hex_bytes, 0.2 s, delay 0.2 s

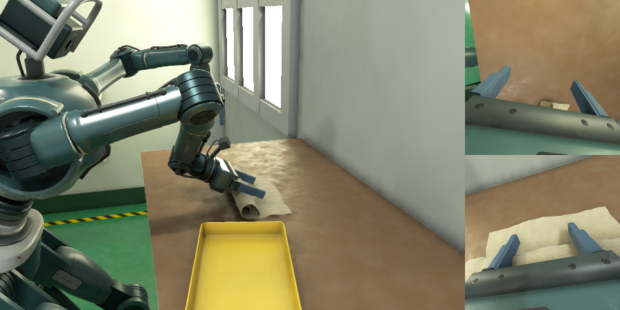R 50 439 1071, 87 45 19, 20 1 -98, 88. L -100 329 1334, 0 100 0, 98 0 20, 110. Base. Camera 1266, -1 31 95, 100 2 0

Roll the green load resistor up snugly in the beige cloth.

86280383A80080080032D800800800800800800000800800800
